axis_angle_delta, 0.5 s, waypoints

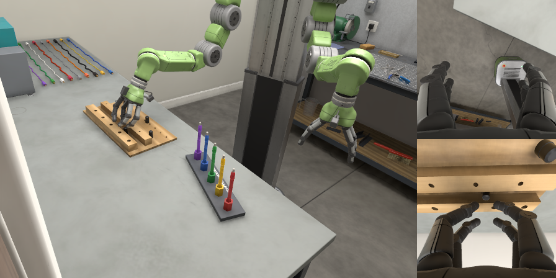R 589 -341 69, 48 -15 -87, 30 95 0, 25, tips 18 -20 146, 18 21 146, -18 20 147, -18 -20 147. L 452 376 178, 0 0 -100, 0 -100 0, 126, tips 18 74 147, 18 -74 147, -18 -74 147, -18 74 147. Base. Camera 1311 424 670, -74 -39 -54, -51 86 8

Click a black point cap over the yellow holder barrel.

right position: 0.0 0.1 -1.2; gripper: 2.3; thumb: 0.0 0.2 0.0; index: 0.0 -0.2 0.0; middle: 0.0 -0.3 0.0; ring: 0.0 0.3 0.0
left position: 0.0 0.0 0.0
base: 0.0 0.0 0.0
